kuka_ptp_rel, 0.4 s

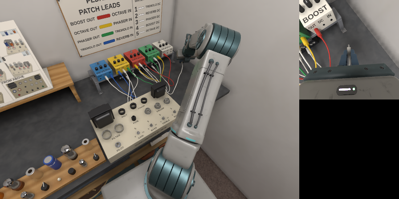R joints 58 45 20 81 -7 26 -15, 589 -477 99, 48 -23 -85, -44 -90 0, 10. Torso joints 518. Base. Head -30 50. Camera -10 111 665, 56 -32 -76, -50 -87 0

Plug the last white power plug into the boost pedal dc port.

PTP_REL {A1 1.49, A2 10.56, A3 12.29, A4 -17.44, A5 -1.69, A6 15.45, A7 -21.32}
GRIP(0.4)
